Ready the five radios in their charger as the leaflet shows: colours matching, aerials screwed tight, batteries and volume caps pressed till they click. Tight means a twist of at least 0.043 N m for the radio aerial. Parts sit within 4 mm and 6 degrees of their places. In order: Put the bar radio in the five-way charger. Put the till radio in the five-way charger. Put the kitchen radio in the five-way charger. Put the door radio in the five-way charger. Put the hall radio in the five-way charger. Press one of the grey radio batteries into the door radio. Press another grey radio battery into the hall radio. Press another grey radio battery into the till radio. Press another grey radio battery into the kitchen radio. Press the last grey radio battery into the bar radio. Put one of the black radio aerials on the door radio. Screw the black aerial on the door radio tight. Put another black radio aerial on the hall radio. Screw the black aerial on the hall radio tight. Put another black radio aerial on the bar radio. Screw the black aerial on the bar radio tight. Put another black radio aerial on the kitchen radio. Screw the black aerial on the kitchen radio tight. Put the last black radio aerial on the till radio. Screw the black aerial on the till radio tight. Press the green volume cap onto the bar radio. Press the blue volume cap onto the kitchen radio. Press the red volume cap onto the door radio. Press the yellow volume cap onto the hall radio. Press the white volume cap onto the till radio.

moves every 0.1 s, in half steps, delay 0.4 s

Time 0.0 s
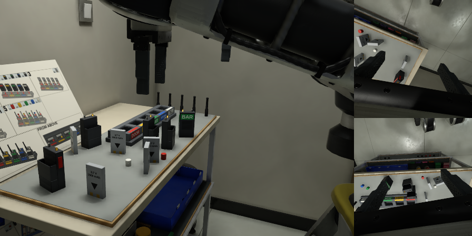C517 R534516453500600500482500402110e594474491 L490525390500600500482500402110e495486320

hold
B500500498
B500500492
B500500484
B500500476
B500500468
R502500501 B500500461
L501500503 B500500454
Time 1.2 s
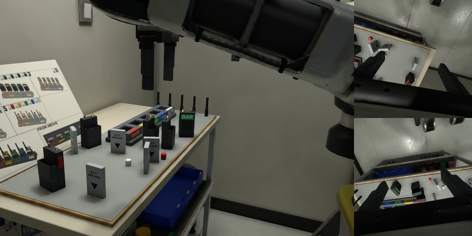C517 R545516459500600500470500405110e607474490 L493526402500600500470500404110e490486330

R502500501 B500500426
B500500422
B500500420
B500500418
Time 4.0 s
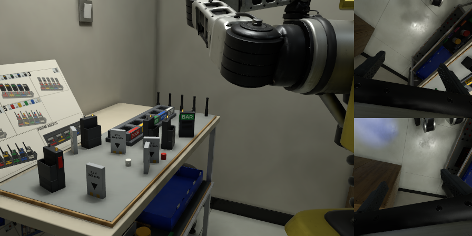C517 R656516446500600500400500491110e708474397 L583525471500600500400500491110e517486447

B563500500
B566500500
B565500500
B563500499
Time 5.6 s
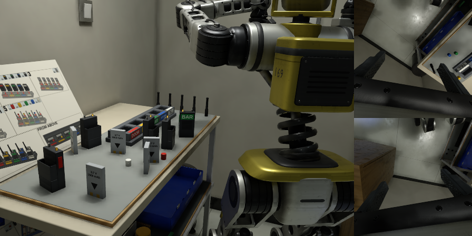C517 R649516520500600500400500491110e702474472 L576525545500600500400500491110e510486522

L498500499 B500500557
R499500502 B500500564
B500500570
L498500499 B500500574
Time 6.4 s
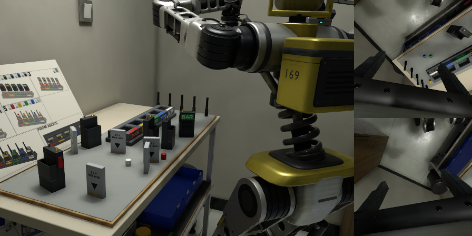C517 R623516537500600500408500462110e689473504 L546525539500600500408500462110e491486499

R500500500 B500500579
B500500576
B500500572
B500500567
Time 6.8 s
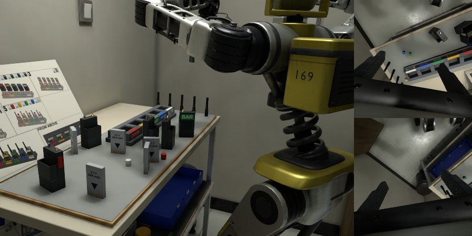C517 R600516544500600500420500441110e672473528 L524525527500600500420500441110e481486476

B500500560
B500500552
R502500501 B500500544
L501500503 B500500535
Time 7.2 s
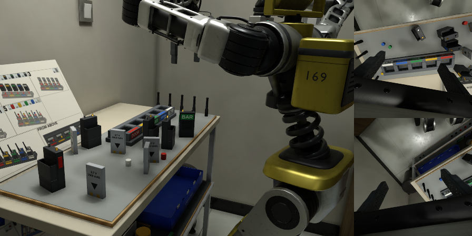C517 R577516545500600500435500424110e651473546 L507525512500600500435500424110e476486452

B500500526
B500500516
R502500501
hold
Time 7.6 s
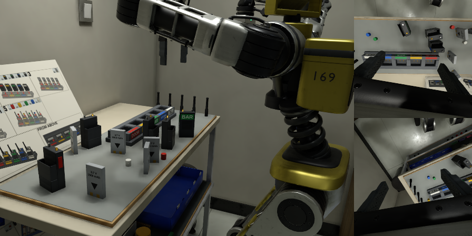C517 R562516543500600500447500415110e633473556 L498525500500600500447500415110e477486435

hold
hold
hold
hold
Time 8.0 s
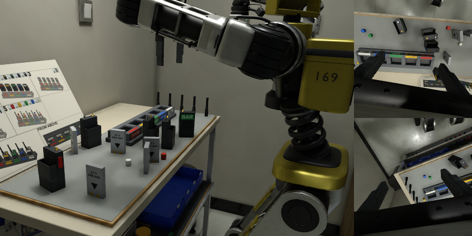C517 R558516543500600500450500413110e628473559 L496526497500600500450500413110e477486429

R502500501500502500500
R503502503499506502500
R506502507497508501500e511510500
R507502509497512503500e513510499
R507504509497514503500e517514500
R509506510494516504500e519520501
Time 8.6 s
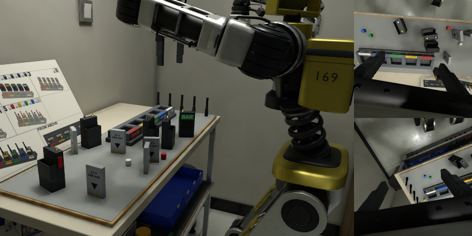C517 R559516543500600500449500414110e628474559 L496525497500600500450500413110e477486429

R511508510494520504500e521526501
R509508510493522506500e523530502
R510512508492522505500e520534503
R508514507490522505500e518536504
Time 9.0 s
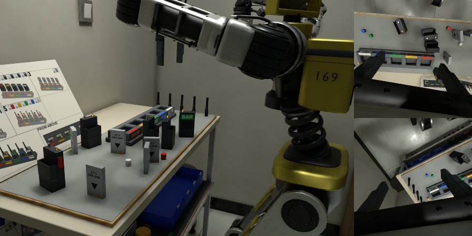C517 R560517545498600497442497419110e631476559 L496525497500600500450500413110e477486429

R505516504488522504500e512540507
R502518501488522504500e510544508
R498518499488522504500e507546509
R495518496486520503500e500546511
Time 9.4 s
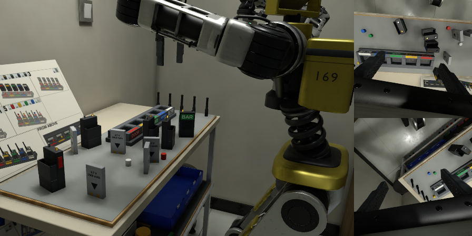C517 R563520547492599491428488431110e636485559 L496525497500600500450500413110e477486429

R490520492486518503500e493546512
R485520488487516501500e486544516
R483518483487514500500e478540520
R479516482490512498500
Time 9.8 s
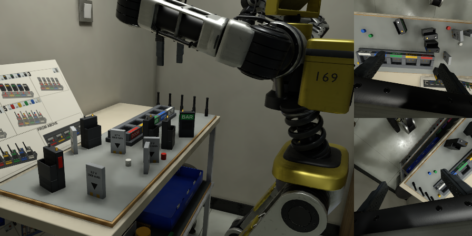C517 R563523547487598485420480444110e637493561 L496526497500600500450500413110e477486429

R476514478491510497500e465534519
R475512476493508495500e459526519 Le502498501
R473510475496506494500e456518520
R472508473500506494500e453510519 Le501498498
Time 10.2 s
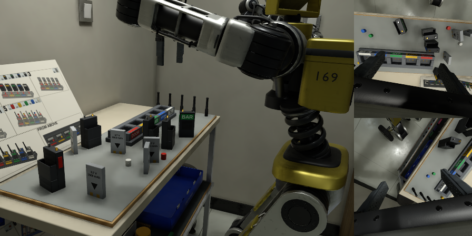C517 R559527544484596477414475456110e635502564 L496525497500600500450500413110e477486429

R474506473503506492500e453504519
R479504477505504493500e455496513 Le501500498
R480502480505504493500e457488512
R481502482507504492500e458482510 Le499506502
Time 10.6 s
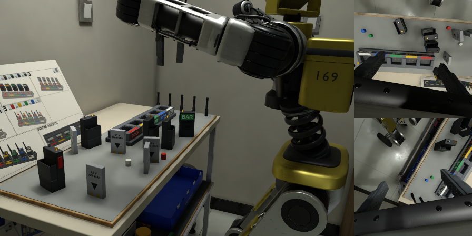C517 R554529539486595473411476462110e626508568 L496525497500600500450500413110e477486429

R485502484512504492500e461476507
R486500486514504492500e464474506
R489498490513506494500e467474503
R491498495513506494500e472472500
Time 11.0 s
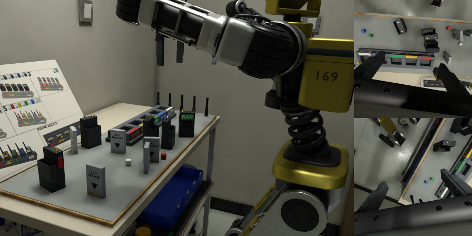C517 R548531533491597478408484464110e614506572 L496525497500600500450500413110e477485429

R492498497513506494500e474476501
R494498498512506496500e479476499
R496500499510504495500
R498498499510504497500e486480497
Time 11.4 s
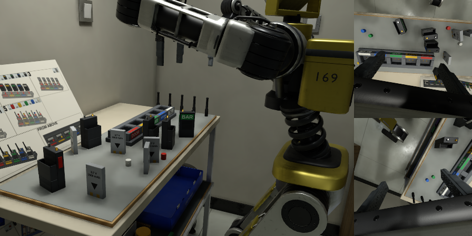C517 R546530531495599487406491467110e608502573 L496525497500600500450500413110e477486429

R497498501509504499500
R497498501507502498500e494484498
hold
hold
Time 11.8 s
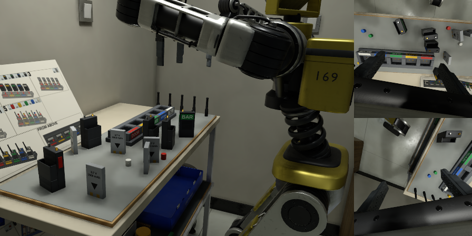C517 R545530531499600497405498470110e602496572 L496526497500600500450500413110e477486429

R500500500500502500500
hold
hold
R486514486500524500460 L491504473500494500500
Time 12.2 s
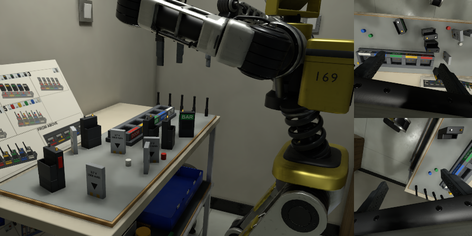C517 R545530531500600500404500471110e601493572 L496526497500600500450500413110e477486429

R468530471500552500460 L478508443500486500500
R451542459500574500460 L465512415500480500500
R441548453500590500474e423486489 L462514401500476500500
R436554447500600500500e414486483 L460514394500474500500
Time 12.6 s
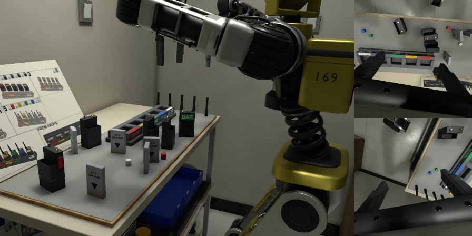C517 R544530531500600500403500474110e601493572 L496526497500600500451500413110e477486429

R435556444500604500500e410492478 L460514389498472499500
R435556444499604502500 L458516389498472499500
R436556447499604502500 L459516391498474499500
R440554450499598502500 L459514391500474500500
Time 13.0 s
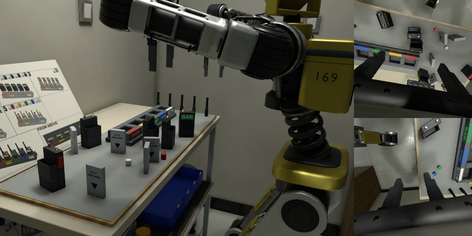C517 R532541521501600500409500540044e584491570 L487529475499600501467500406110e471489407

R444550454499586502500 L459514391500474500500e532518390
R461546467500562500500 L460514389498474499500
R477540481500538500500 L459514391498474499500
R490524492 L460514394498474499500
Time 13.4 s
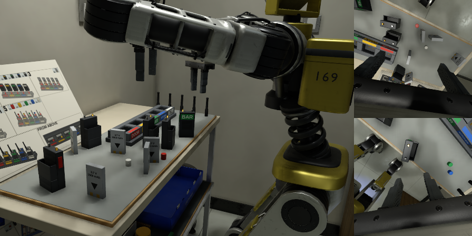C517 R520552510501600500453500589044e569491565 L480532455500600500484500401110e472493388

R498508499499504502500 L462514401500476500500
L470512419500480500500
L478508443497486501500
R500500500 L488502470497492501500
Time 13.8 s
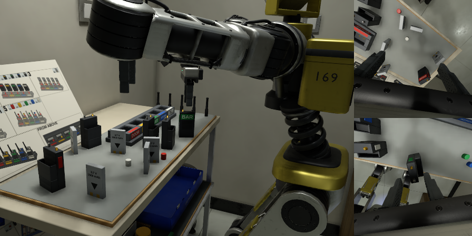C517 R512561504501600500492500600044e557495560 L470535431500600500504500400110e480498365

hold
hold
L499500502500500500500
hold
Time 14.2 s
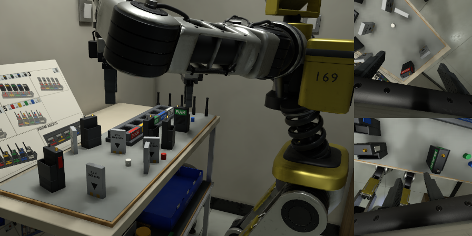C517 R512562504500600500492500600044e557495560 L465537415500600500517500402110e489502351

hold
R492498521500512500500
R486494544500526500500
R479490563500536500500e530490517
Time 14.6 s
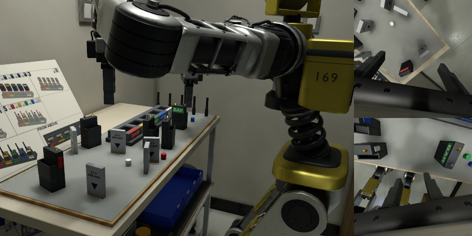C517 R512562504500600500492500600044e557495560 L464537415500600500518500402110e490502351

R476488572500542500500
R477490568502540501500
R482496560502534501500
R487508542500526500500
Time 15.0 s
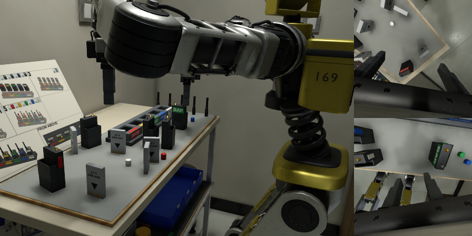C517 R510561510500600500505500600044e559495561 L464537415500600500518500402110e490502351

R490518526500516500500
R495514513
R499504504
R500500500500500500500
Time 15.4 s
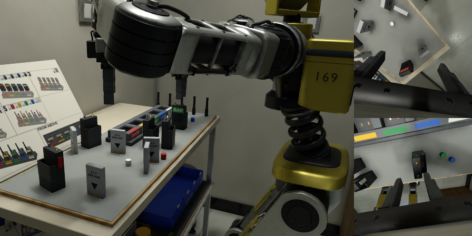C517 R506559524500600500532500595044e565494564 L464537415500600500518500402110e490502351

hold
R501504498
R501526498500502500500
R501548498500504500500
R500554500
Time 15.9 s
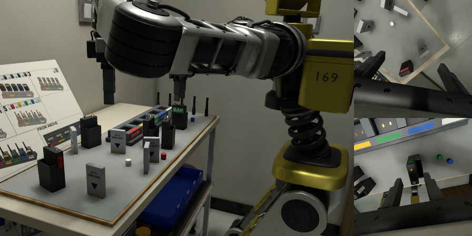C517 R505562527500600500536500593044e566496565 L464537415500600500518500402110e490502351

R500546500
R500526500
hold
R500500500
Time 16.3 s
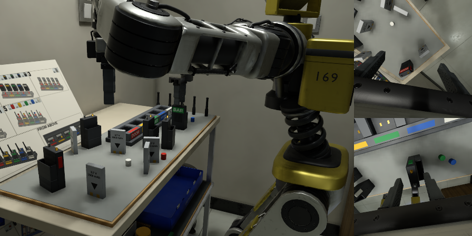C517 R505567526500600500538500593044e565498565 L464537415500600500518500402110e490502351

R500500500500500500460
R500500500500500500460
R500500500500500500468
hold
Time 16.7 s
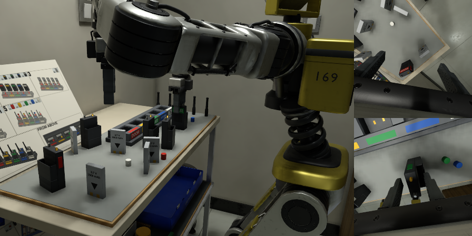C517 R505573526500600500538500592044e564501565 L464537415500600500518500402110e490502351

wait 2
R489478500500484500500
R475454499500464500500
R458438499500438500500
R447436500500420500500
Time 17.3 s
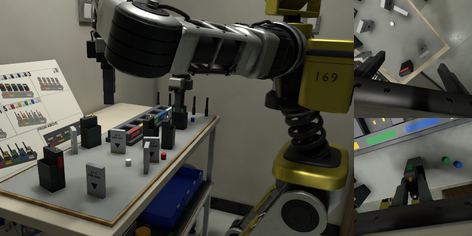C517 R505573526500600500538500592019e564501565 L464537415500600500518500402110e490502351

R442450500500410500500e463482474
R441470499500408500500e460490470
R438482501499404502500
R436488500499402502500
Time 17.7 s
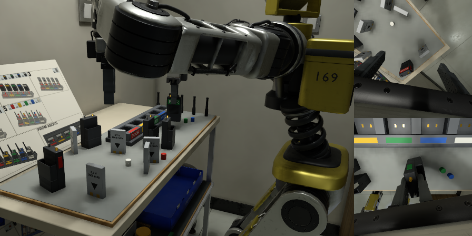C517 R499563526500600500505500600019e561499563 L464537415500600500518500402110e490502351

R442492500499410502500
R451498499502422501500
R465508502502442501500
R477518500500462500500
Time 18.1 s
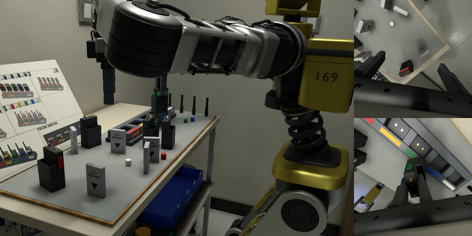C517 R484557527500600499433501574019e550497555 L464537415500600500518500402110e490502351

R489514500500482500500
R496504500499494502500
hold
R500500500500500500500
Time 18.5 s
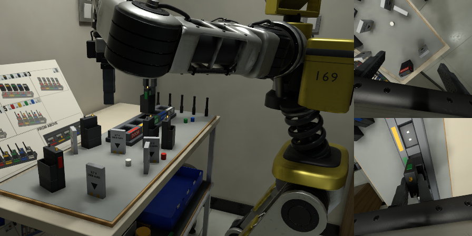C517 R476558527501600500409501540019e545499550 L464537415500600500518500402110e490502351

hold
hold
R501504503
R501508503
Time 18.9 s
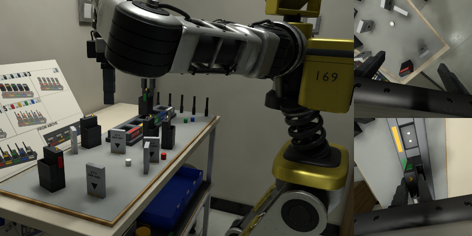C517 R475559527500600499407500535019e544500549 L464537415500600500518500402110e490502351

R501510503
R500510500
R500512500
R500512500
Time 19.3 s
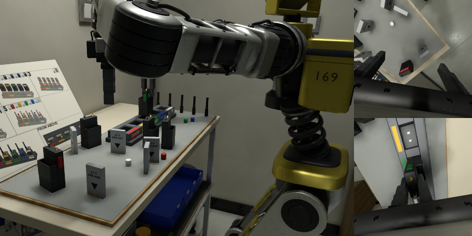C517 R475560527500600500407501536019e544500549 L464537415500600500518500402110e490502351

R500510500
R500510500
R500510500
R500510500
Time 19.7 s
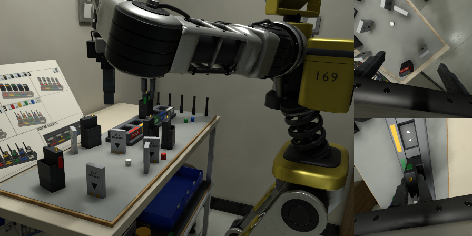C517 R475563527501600500407501536019e544502549 L464537415500600500518500402110e490502351

R500510500
R500512500
R500512500
R500512500
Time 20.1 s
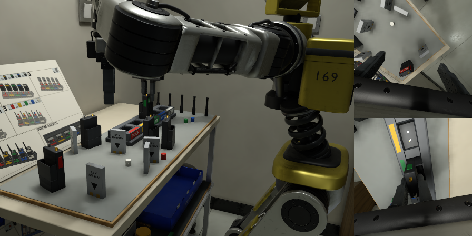C517 R475565527500600500407501536019e544503549 L464537415500600500518500402110e490502351

R500510500
R500510500
R500510500
hold
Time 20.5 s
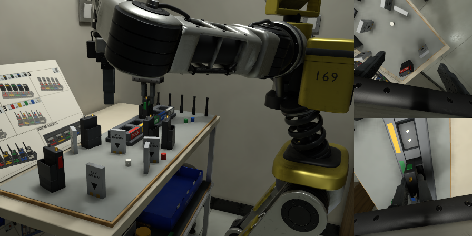C517 R475567527500600500407501536019e544504549 L464537415500600500518500402110e490502351

R500504500
hold
hold
R500500500
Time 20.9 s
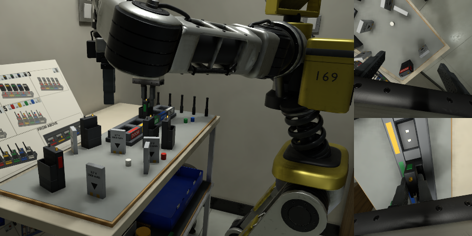C517 R475569527500600500407500536019e543505549 L464537415500600500518500402110e490502351

hold
hold
hold
R500500500500500500517
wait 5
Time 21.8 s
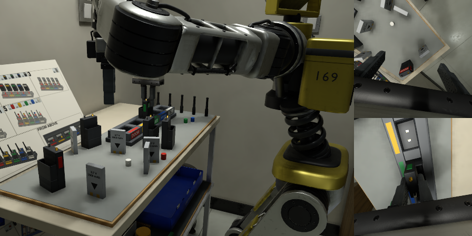C517 R475569527500600500407501536034e543505549 L464537415500600500518500402110e490502351

R501476496500500500508
R505452491500498500500
R510446478500496500500
R516454463500496500500
R524470441500494500500
R533488423500490500500
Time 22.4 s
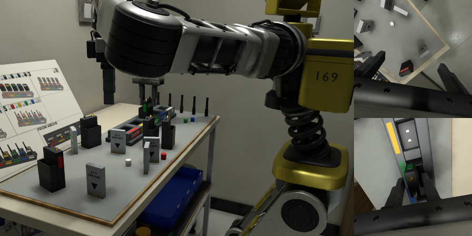C517 R476566527500600500406501535044e544503549 L464537415500600500518500402110e490502351

R538498408500488500500
R540502402500488500500
R542502398500488500500
R541502400500488500500
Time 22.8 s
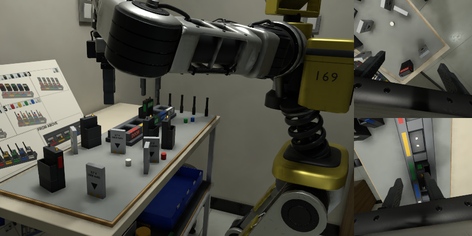C517 R479558519500600500405500532044e544499549 L464537415500600500518500402110e490502351

R538504409498490499500
R531506422498490499500
R523516444
R514524467500496500500
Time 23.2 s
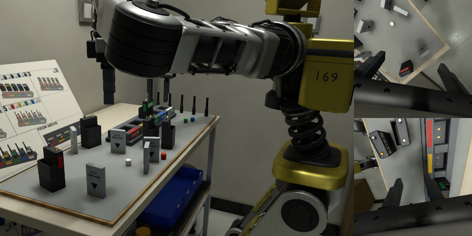C517 R487558498500600500403500524044e541498546 L464537415500600500518500402110e490502351

R507518486
hold
hold
hold
